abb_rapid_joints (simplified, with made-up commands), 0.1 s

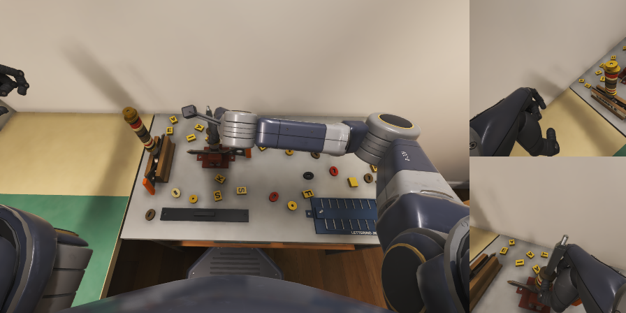R joints 16 67 -92 102 27 -77 105, 468 78 912, 5 39 -92, 99 -12 0, 12, tips 18 28 106, 18 65 108, 6 45 63, -10 43 56, -22 42 51. L joints 86 74 -47 83 84 -96 -19, 419 499 1079, -1 -9 -100, -98 18 0, 26, tips 16 -19 107, 16 -75 108, 6 -44 74, -10 -40 66, -21 -39 59. Torso joints 569. Base. Head 1 60. Camera 99 3 1413, 50 1 -87, 2 -100 0
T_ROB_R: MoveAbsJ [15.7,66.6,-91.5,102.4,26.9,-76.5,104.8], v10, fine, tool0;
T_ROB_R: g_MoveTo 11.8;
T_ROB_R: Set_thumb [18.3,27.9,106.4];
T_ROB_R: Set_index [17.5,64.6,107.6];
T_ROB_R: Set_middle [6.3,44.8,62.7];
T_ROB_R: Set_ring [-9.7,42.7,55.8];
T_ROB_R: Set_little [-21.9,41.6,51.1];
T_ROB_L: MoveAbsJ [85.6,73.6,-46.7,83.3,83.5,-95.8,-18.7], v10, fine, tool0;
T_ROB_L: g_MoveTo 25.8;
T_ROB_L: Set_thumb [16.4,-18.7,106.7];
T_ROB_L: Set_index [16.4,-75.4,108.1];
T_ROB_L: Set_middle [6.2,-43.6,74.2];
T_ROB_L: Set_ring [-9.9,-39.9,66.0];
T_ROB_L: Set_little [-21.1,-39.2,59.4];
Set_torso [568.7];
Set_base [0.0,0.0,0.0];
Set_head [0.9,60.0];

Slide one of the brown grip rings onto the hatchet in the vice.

T_ROB_R: MoveAbsJ [18.7,66.3,-92.1,104.5,27.0,-76.4,103.9], v150, fine, tool0;
T_ROB_R: g_MoveTo 14.0;
T_ROB_R: Set_thumb [18.3,25.9,106.4];
T_ROB_R: Set_index [17.6,66.6,107.6];
T_ROB_R: Set_ring [-10.7,42.4,56.0];
T_ROB_R: Set_little [-21.5,41.4,51.6];
T_ROB_L: MoveAbsJ [85.6,73.7,-46.7,83.5,83.5,-95.9,-18.5], v10, fine, tool0;
T_ROB_L: g_MoveTo 25.4;
T_ROB_L: Set_thumb [16.2,-19.1,107.5];
T_ROB_L: Set_index [16.8,-75.4,108.1];
T_ROB_L: Set_middle [6.2,-43.7,73.9];
T_ROB_L: Set_ring [-9.9,-39.8,66.0];
T_ROB_L: Set_little [-20.8,-39.3,59.4];
Set_base [0.0,0.1,0.0];
